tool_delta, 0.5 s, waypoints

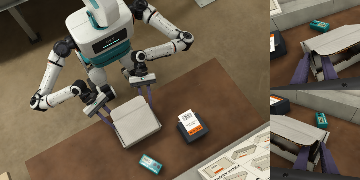R -162 1227 281, 63 53 -57, -67 0 -74, 26. L -3 1229 369, 15 53 -84, -99 0 -17, 28. Base. Camera 1330, -5 93 35, 100 5 0

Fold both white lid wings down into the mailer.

R489495504502509499499 L487505504499509500499 B500500500
